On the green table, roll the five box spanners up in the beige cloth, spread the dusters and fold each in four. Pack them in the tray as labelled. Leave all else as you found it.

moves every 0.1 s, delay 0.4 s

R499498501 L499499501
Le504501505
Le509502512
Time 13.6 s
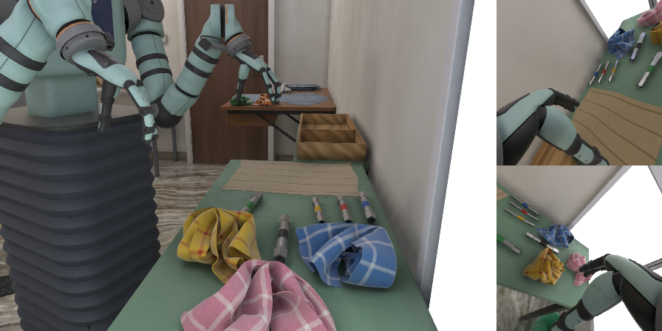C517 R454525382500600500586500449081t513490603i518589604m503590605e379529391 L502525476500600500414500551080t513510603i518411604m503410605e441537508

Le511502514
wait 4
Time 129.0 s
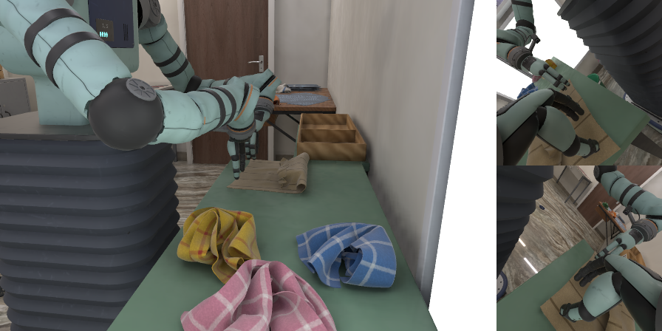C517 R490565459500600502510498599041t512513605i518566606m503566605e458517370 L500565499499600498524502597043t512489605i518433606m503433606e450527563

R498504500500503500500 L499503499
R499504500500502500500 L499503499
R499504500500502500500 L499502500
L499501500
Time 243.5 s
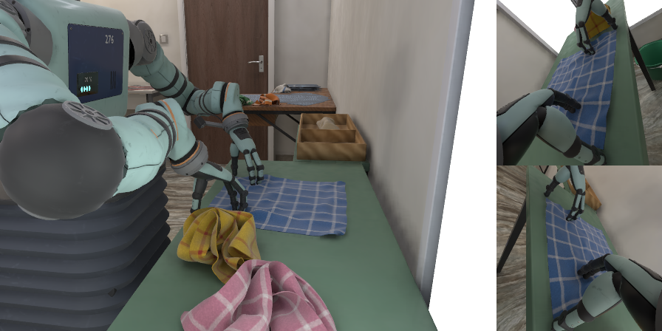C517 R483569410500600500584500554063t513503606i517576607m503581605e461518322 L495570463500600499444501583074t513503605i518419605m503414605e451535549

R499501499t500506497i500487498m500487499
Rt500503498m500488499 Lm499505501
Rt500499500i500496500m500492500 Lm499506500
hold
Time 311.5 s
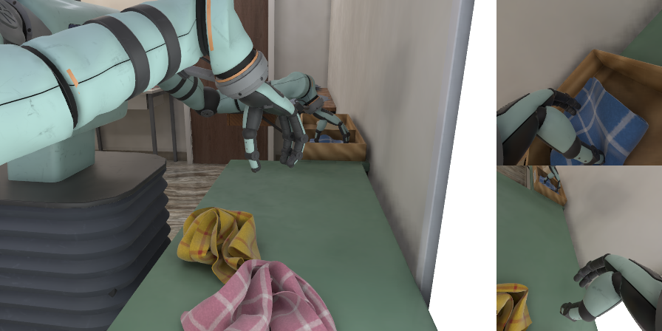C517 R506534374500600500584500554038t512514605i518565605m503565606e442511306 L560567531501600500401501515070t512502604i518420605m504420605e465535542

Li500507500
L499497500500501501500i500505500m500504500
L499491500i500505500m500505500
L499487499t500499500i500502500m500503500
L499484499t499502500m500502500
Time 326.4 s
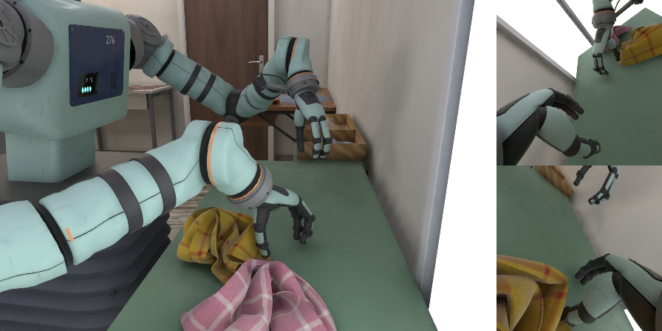C517 R512568380511599507583487554051t513508605i518571605m503570605e433538316 L527545429500600500461500592046t513490605i518431605m504431605e489534508

R509498503
R509499502
R508499503
R509499503
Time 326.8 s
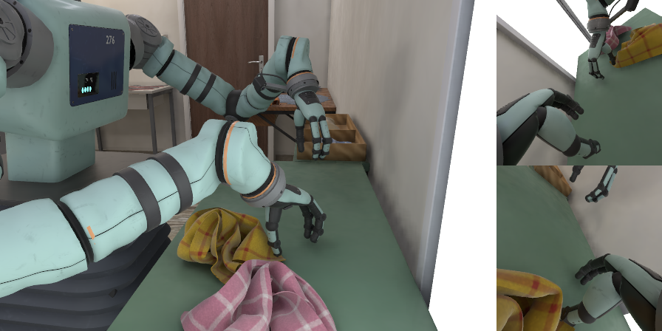C517 R516568381511599507583487554051t513508605i518571605m503570605e436538318 L527545429500600500461500592046t513490605i518431605m504431605e489534508

R509499503
R509499502
R509499502t500501500
R509499503
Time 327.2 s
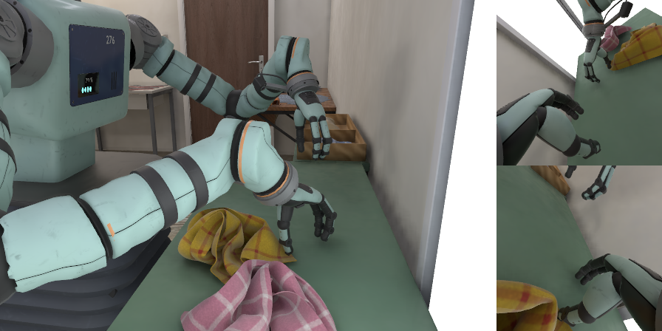C517 R521568382511599507583487554051t513507605i518571605m503570605e440538320 L527545429500600500461500592046t513490605i518431605m504431605e489534508

R509499503
R506499502
hold
hold
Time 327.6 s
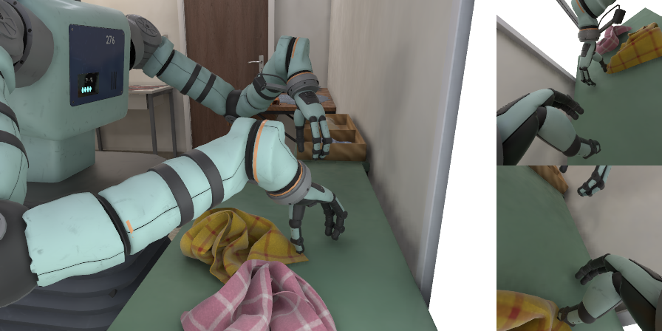C517 R525568383511599507583487554051t513508605i518571605m503570605e444538322 L527545429500600500461500592046t513490605i518431605m504431605e489534508

R499490500500500500500
R499481500t500501500
R500479500500500501500
R499479499499500501500
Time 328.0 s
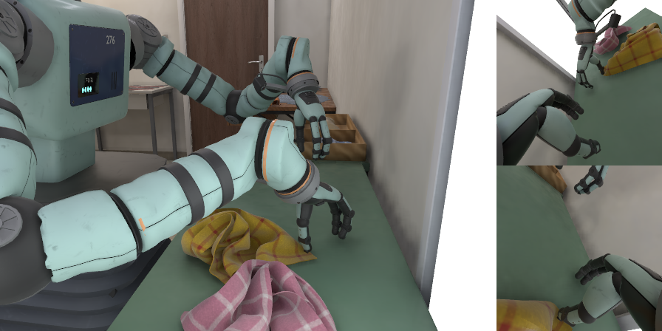C517 R526568383511599507583487554051t513508604i518571605m503570605e445538323 L527545429500600500461500592046t513490605i518431605m504431605e489534508

R494480492499498501500t500505500i500497500m500498500
R488482484499496502500t500502500i500498500
R486483480499495502500t500503500i500497500
R485484479499495501500t500508499i500494499m500496499
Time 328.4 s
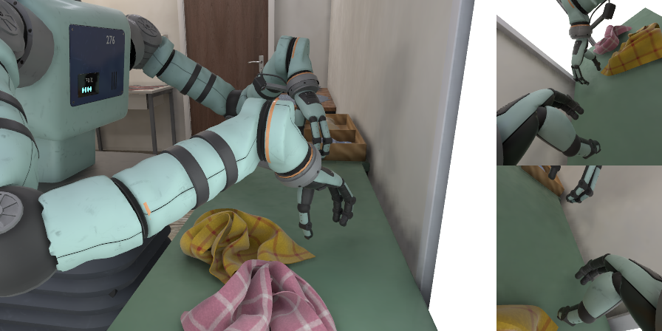C517 R526559382510599506583489554050t513509605i518571605m503570605e448534321 L527545429500600500461500592046t513490605i518431605m504431605e489534508

R486483480499496501500t500502500i500499500m500499500
R486483480499496502500t500506500i500496500m500497500
R486484480499495502500t500498500i500500501m500499500
R485485480499495502500e487487489
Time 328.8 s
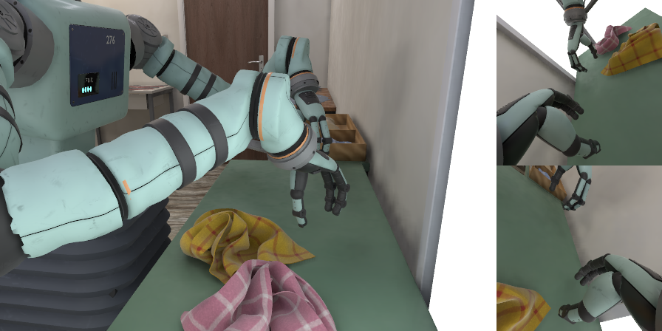C517 R520552373507600505579491560039t513515604i518565605m503567605e443526313 L527545428500600500461500592046t513490605i518431605m504431605e489534508

R482489479499494502500i500501500
R479494478498492501500m500499500
R478496478498492501500
R477496477499492502500i500499500m501500500
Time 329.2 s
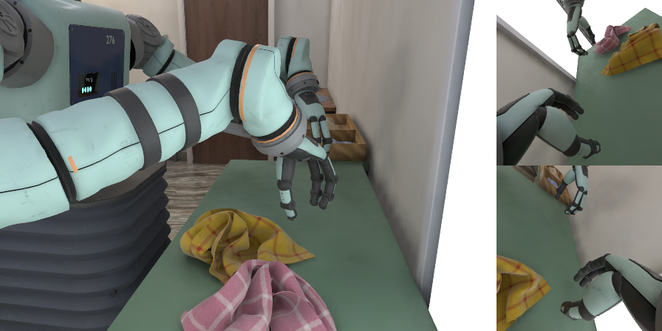C517 R514546364505600504575494566039t513514604i518565606m503566605e437519307 L527545429500600500461500592046t513490605i518431605m504431605e489534508

R477496477499491502500
R477497478498491502500t500501500
R477497478498492502500m500499500
R479497479499492501500
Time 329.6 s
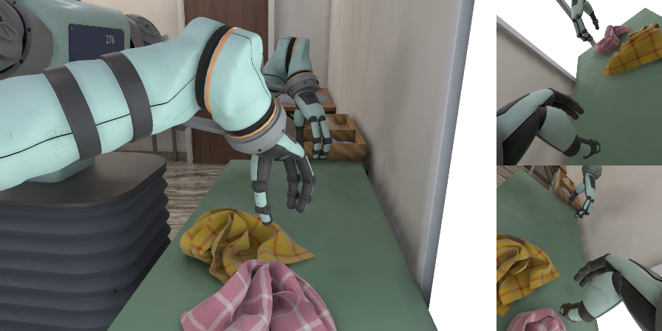C517 R504544354503600503566496575039t513513604i518565605m504565605e426513302 L527545428500600500461500592046t513490605i518431605m504431605e489534508

R487497487499495501500
hold
hold
hold
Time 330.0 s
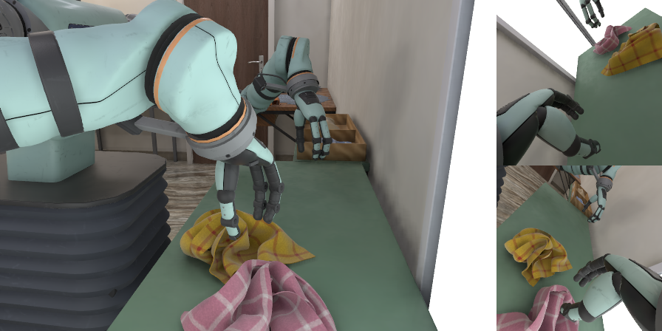C517 R495543344501600501556498583038t513514604i518564605m504565605e416508299 L527545428500600500461500592046t513490605i518431605m504431605e489534508

L495502486500505500500
L491505471500511500500t500496500i500503500m500502500
L490506466500513500500t500498500i500502500
R499499500 L490507466500513500500t500496500i500502500e502504469
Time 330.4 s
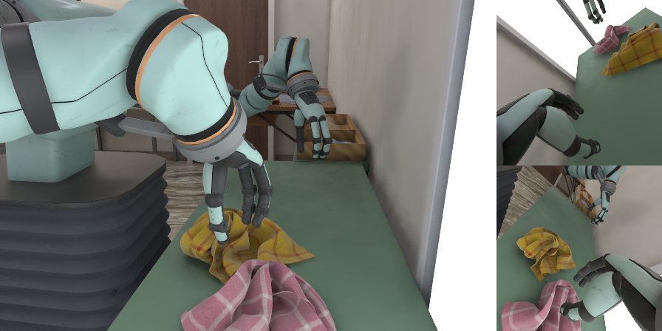C517 R495543344500600500556499583038t513514604i518564605m504564605e416507298 L527545428500600500462500593046t513490605i518431605m504431605e489534508

L490507467500512500500t500499500i500501500m500502500
L490506468499512499500t500496499i500503499
L490505467499513499500t500500499i500502500
L490506467499513500500t500496500i500503500m500502500
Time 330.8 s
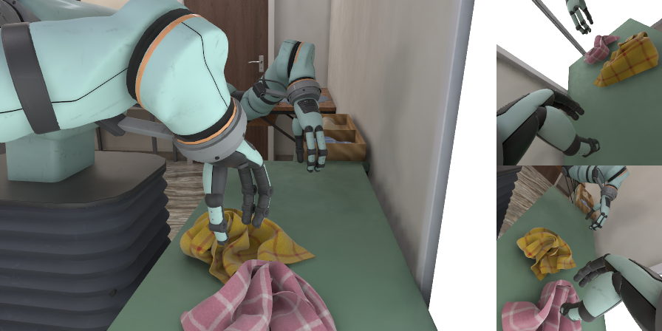C517 R495544344500600500556499583038t513514604i518564605m504564605e416507298 L523549412500600501481499598042t513487605i518433606m504433605e491535496

L491506467499512500500t500501500i500501500
L490506467500512500500t499500500i500501500m500502500e504488473
L490506467500513500500e508480475
L491507469499512499500e504483475
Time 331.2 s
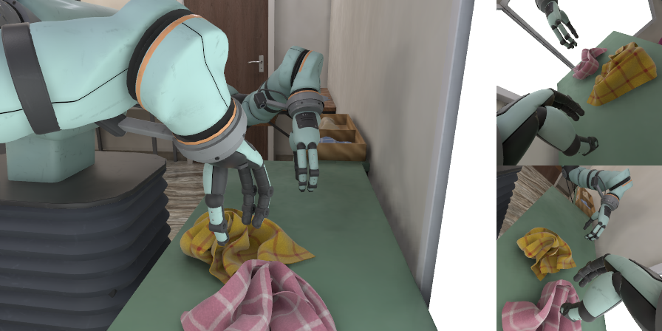C517 R495543344500600500556500583038t513514604i518564605m504564605e416507298 L519552399500600501499499600037t513485604i518436605m504434605e491534483

L493510479499508499500
L495514489499505500500
L495516493499503500500
L496516494499502499500
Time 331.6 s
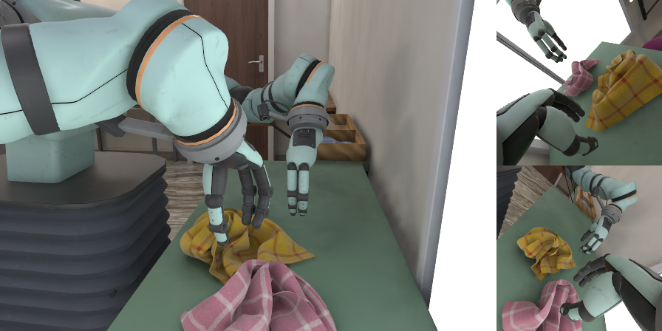C517 R495543344500600500556499583038t513514604i518564605m504564605e416507298 L516556384500600501518499598036t512485604i518436605m504436605e493527471

L497512497
L499508500500501500500
L499506501
L499506501
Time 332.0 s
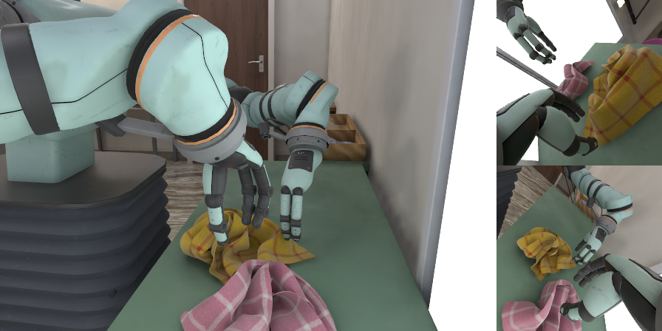C517 R495543344500600500556499583038t513514604i518564605m504564605e416507298 L514564379500600500524500597036t512485604i518436605m504436605e491529466

L499506502
L499505502
L499502501
hold
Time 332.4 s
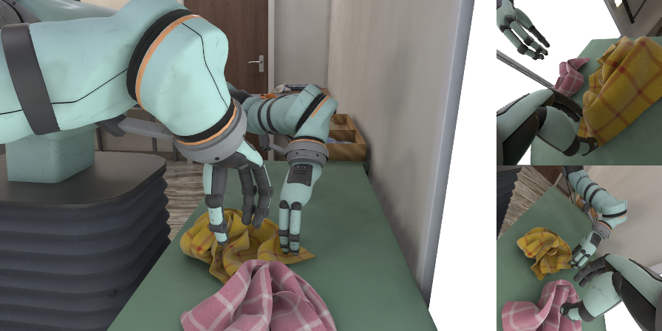C517 R495543344500600500556499583038t513514604i518564605m504564605e416507298 L514567379500600500525500597036t512485604i518436605m504436605e490530465

hold
hold
L500499501m499500500
L499500501
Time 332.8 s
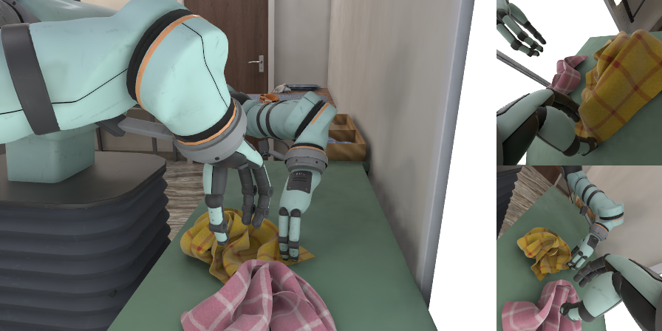C517 R495543344500600500556499583038t513514604i518564605m504564605e416507298 L514569379500600500524500597036t512485604i518437605m503437605e489531465

hold
Lm500499500
L500500502
Lt500498500i500502500m500501500
L499500501t501493499i500505499m500502499
Lt501484497i500510498m500505499
Lt502479495i500513497m500507499
L499500502t501487497i500509498
Lt500497500i500503500m500504500
L499500501t499504502i500499501
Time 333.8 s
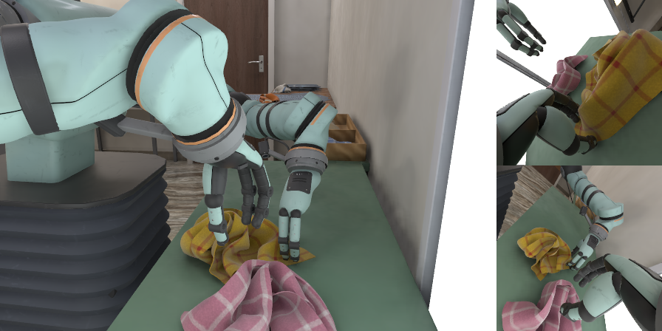C517 R495543344500600500556499583038t513514604i518564605m504564605e416507298 L514570378500600500524500597020t513475603i518444604m503440604e489531465

Lt499506502m500501501
Lt499505502i500498501
Lt500504501
L500501502t500503501i500497501
Lt500504501i500496501m500498501
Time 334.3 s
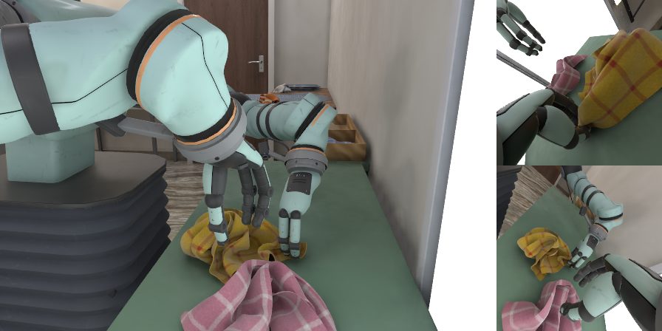C517 R495543344500600500556499583038t513514604i518564605m504564605e416507298 L514570378500600500524500597009t514469602i518449603m503445603e489531465

L499501501t500506501i500494502m500496501
L499500501t500508501i500493502m500495501
Li500493501m500495501
Lt500505500i500492501m500496501
Lt500503500i500492501m500496501
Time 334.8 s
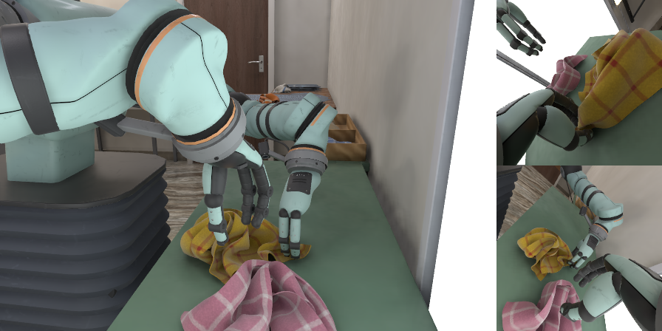C517 R495543344500600500556499583038t513514604i518564605m504564605e416507298 L514570379500600500524500597015t513474604i518447604m503445604e489531465

hold
Lt500498500i500498501m500500501
Lt500491499i500504500m500502500
L499500500t501481496i500510498m500505499
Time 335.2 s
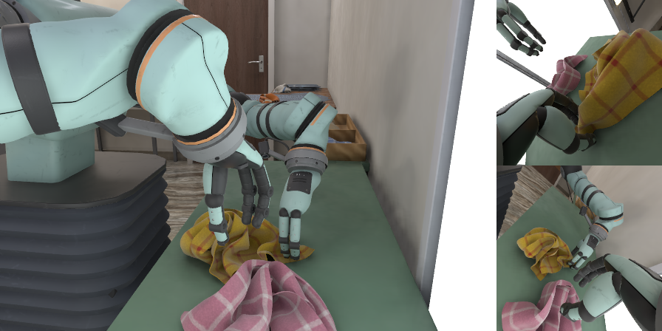C517 R495543344500600500556499583038t513514604i518564605m504564605e416507298 L514569379500600500524500597027t513481604i517442605m503441605e489531465

Lt502476492i500515496m500508498
Li500513496m500508498
Lt501492497i500507498
L499500502t500499500i500503499m500501500
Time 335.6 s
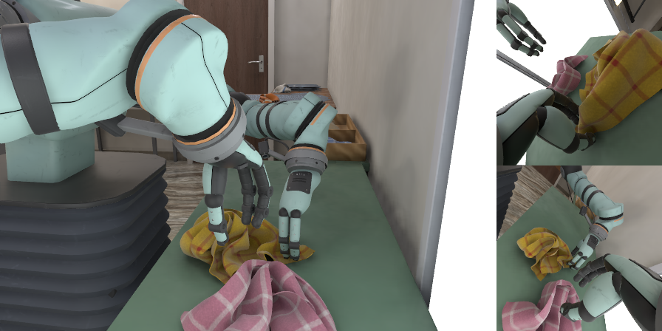C517 R495543344500600500556499583038t513514604i518564605m504564605e416507298 L513569378500600500524500597016t513473603i517445604m503443604e489531465

Lt500502501i500501500m500500501
L499500501t499504502i500500501m500499501
Lt499505502i500499501m500499501
Lt500504502i500498501
Lt500504501m500499501
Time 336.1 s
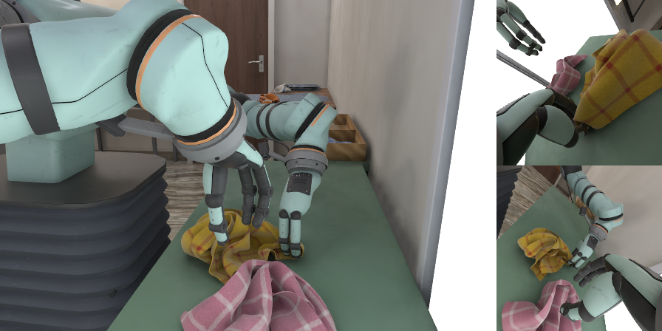C517 R495543344500600500556499583038t513514604i518564605m504564605e416507298 L513570378500600500524500597002t514465601i518451603m503449603e489531465

Lt500503501i500497501
Lt500503501
Lm500498501
Lt500501500m500499501
Lt500496499i500501500m500500501
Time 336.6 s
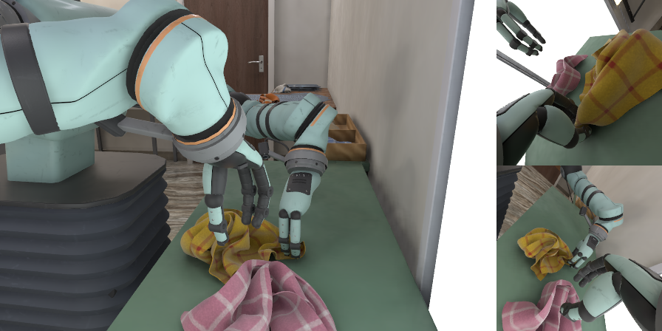C517 R495543344500600500556499583038t513514604i518564605m504564605e416507298 L513570378500600500524500597006t513469603i518451604m503449604e489531465

Lt501491497i500504499m500502500
L499500501t501489497i500505499m500503500
hold
Li500504499m500502500
Lt501492497i499505498
Lm500503499
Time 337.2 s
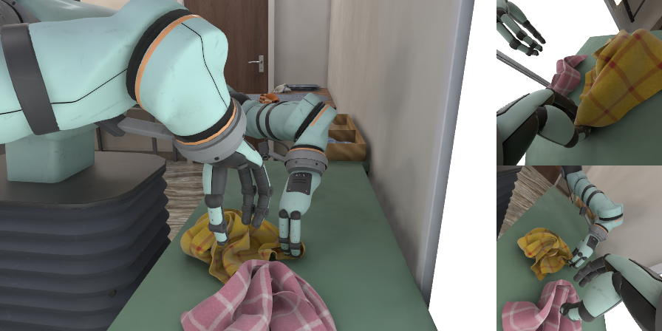C517 R495543344500600500556499583038t513514604i518564605m504564605e416507298 L513570378500600500524500597001t514465602i518453604m503451604e489531465

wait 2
Li500506499
hold
Li500506498
Lt501491497i500506498
hold
L500499502
L500496502
L499493502t501490496
L499491502m501503499
L500490504500499500500
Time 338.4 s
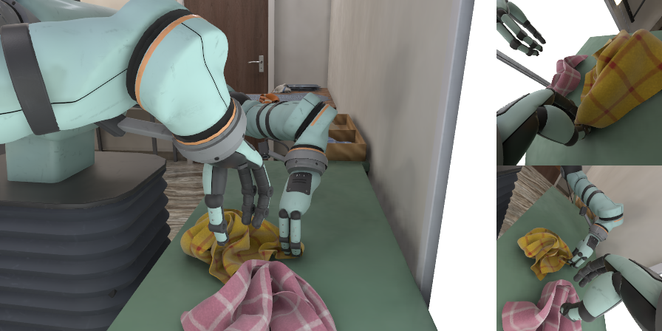C517 R495543344500600500556499583038t513514604i518564605m504564605e416507298 L514570378500600500524500597000t514465603i518453604m503452604e489531465

L502490507500495500500
L505491511500491499500
L506491513500489500500
L506490513500489500500
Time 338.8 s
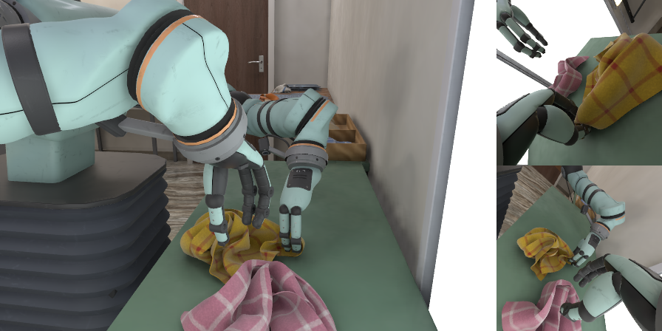C517 R495543344500600500556499583038t513514604i518564605m504564605e416507298 L514567379500600500524500597000t514465603i518453604m504453604e490530466

L506490513500489500500
L506491512500489500500i500507497
L506491512500489500500
L506491513500489500500
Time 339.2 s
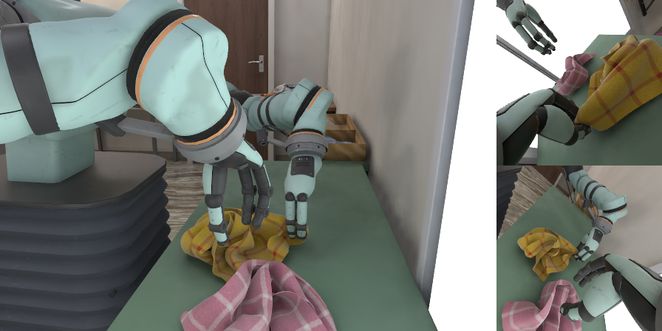C517 R495543344500600500556499583038t513514604i518564605m504564605e416507298 L516563383500600500510500599000t514465603i518453604m504453604e491531472

L504493514500490500500
L502496516500490500500
L501498516500490500500
L501498516500491500500
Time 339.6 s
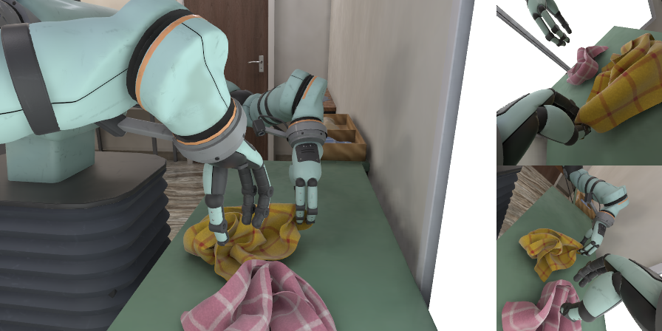C517 R495543344500600501556499583038t513514604i518564605m504564605e416507298 L519560388500600500493500600000t514465603i518453604m504453604e493531478

L502498516500491500500
L502498516500491500500
L501497516500491500500
L501498515500491500500
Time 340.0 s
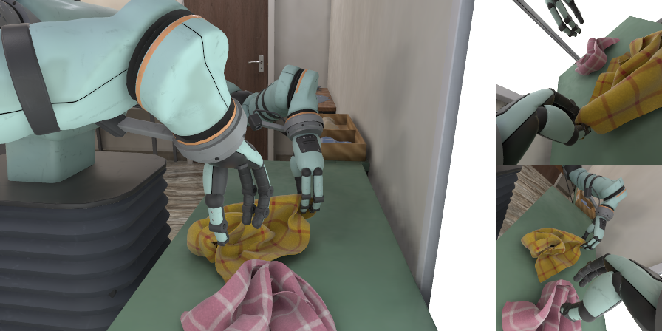C517 R495543344500600501556499583038t513514604i518564605m504564605e416507298 L521559395500600500478500597000t514465603i518453604m504453604e492533485

L501498509
L500498504500498500500
hold
hold
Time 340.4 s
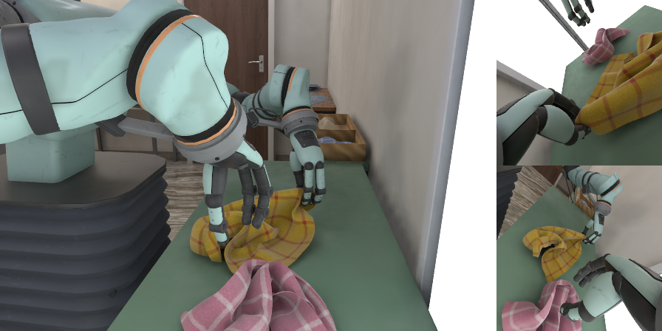C517 R495543344500600501556499583038t513514604i518564605m504564605e416507298 L522558402500600500464500593000t514465603i518453604m504453604e492534491

hold
R500501507500507500500e500505501
R501504512500514500500
R502504513500516500500
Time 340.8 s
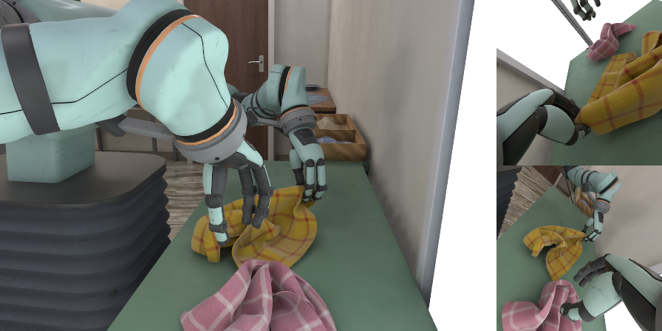C517 R495543344500600500556499583038t513514604i518564605m504564605e416507298 L522558403500600500461500592000t514465603i518453604m504453604e492534492

R502504513500516500500
R502504514500516500500
R502505514500515500500
R502505513500515499500
